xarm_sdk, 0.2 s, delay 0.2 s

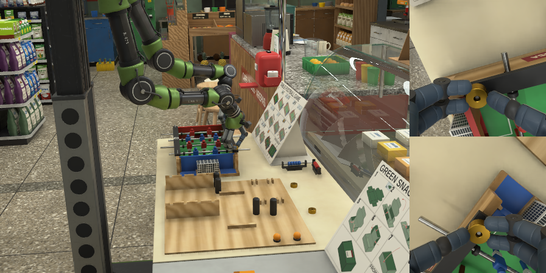R 496 -23 891, -1 0 -100, -75 -66 1, 16, tips 0 -17 129, 12 16 130, -12 17 130. L 495 336 890, 1 0 -100, -37 -93 0, 17, tips 0 18 129, 12 -15 130, -12 -16 130. Base. Camera 251 -1919 1559, 6 95 -31, 100 -8 -4
right.set_servo_cartesian([496.4, -22.6, 890.6, 179.4, 0.4, -48.6])
right.set_gripper_position(109)
right.move_thumb(0.0, -17.1, 129.0)
right.move_index(11.5, 15.7, 130.3)
right.move_middle(-11.5, 16.7, 130.5)
left.set_servo_cartesian([494.5, 335.8, 890.0, -179.9, -0.7, -21.6])
left.set_gripper_position(112)
left.move_thumb(0.0, 18.1, 129.2)
left.move_index(11.5, -15.1, 130.4)
left.move_middle(-11.5, -16.1, 130.0)
base.move(0.0, 0.0, 0.0)

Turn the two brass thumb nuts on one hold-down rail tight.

right.set_servo_cartesian([495.6, -21.7, 890.5, 180.0, -0.2, -55.2])
right.set_gripper_position(152)
right.move_thumb(0.0, -20.4, 129.3)
right.move_index(11.5, 19.2, 130.3)
right.move_middle(-11.5, 19.3, 130.7)
left.set_servo_cartesian([493.8, 336.2, 890.0, -179.9, -0.2, -28.3])
left.set_gripper_position(156)
left.move_thumb(0.0, 20.9, 129.1)
left.move_index(11.5, -18.6, 130.5)
left.move_middle(-11.5, -19.3, 130.1)
base.move(0.0, 0.2, 0.0)
